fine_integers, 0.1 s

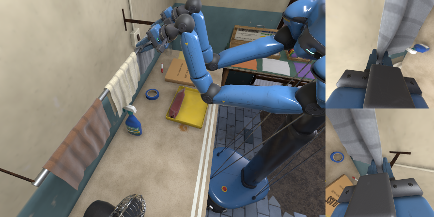R 741 -161 1445, 85 -3 -53, 53 -2 85, 20. L 746 46 1447, 85 -3 -53, -53 2 -85, 20. Base. Camera 468 723 1845, 17 -64 -75, -97 -25 -1
74056,-16053,144520,16372,15731,8689,2021,74590,4612,144712,-15767,16434,-9134,1998,0,0,0

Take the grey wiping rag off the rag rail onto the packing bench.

73228,-15989,145150,16319,15665,8744,1069,73869,4668,145055,-15768,16465,-9116,1096,11,-2,-2
